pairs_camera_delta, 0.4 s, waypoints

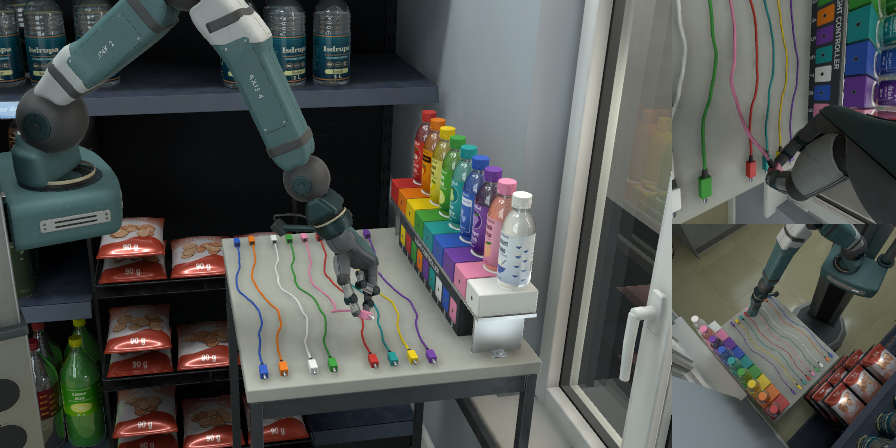R 41 141 1368, 9 97 -21, 71 9 70, 1, tips 15 36 124, 16 60 125, 6 45 63. Base. Camera 752, 1 -92 -39

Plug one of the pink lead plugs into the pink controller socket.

position x=+18 y=-20 z=+22 rotation rx=-8.8 ry=-24.6 rz=-2.3 grip=-1 thumb thumb_x=+1 thumb_y=+8 thumb_z=-2 index index_x=+1 index_y=-8 index_z=-2 middle middle_x=+0 middle_y=+0 middle_z=+0 | base forward=+0 left=+0 turn_left=+0.0
